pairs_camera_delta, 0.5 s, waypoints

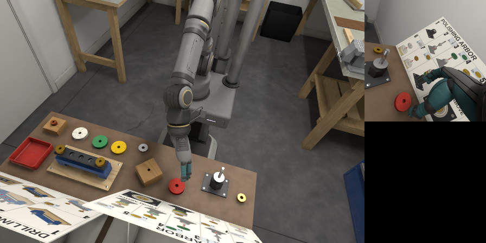R 2 134 680, -8 64 77, 15 77 -62, 67, tips 12 -1 104, 20 79 105, 5 79 105. Base. Camera 740, 9 -64 -77

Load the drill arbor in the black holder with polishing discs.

position x=-209 y=-54 z=+39 rotation rx=-2.9 ry=+23.9 rz=+29.0 thumb thumb_x=+0 thumb_y=+1 thumb_z=+0 index index_x=+0 index_y=-1 index_z=+0 middle middle_x=+0 middle_y=+0 middle_z=+0
